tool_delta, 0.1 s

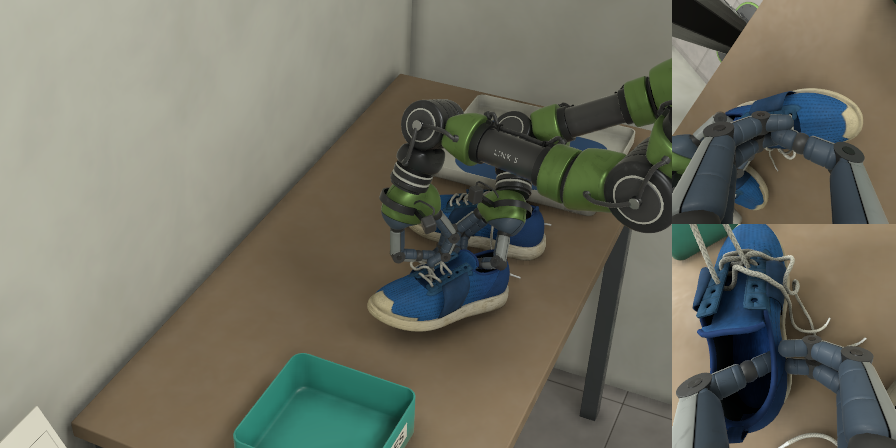R 198 1156 1465, -59 74 -33, -48 1 88, 1, tips 0 -13 125, 12 4 126, -12 6 130. L 137 1077 1372, 31 95 -6, -92 28 -26, 0, tips 0 -3 126, 12 0 129, -12 -6 137. Base. Camera 1213, -1 59 81, 100 1 0

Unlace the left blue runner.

R484496508498500499499t500513493i500492498m500489493 L501504488500499500500t500489490i500512492m500519483 B500500500
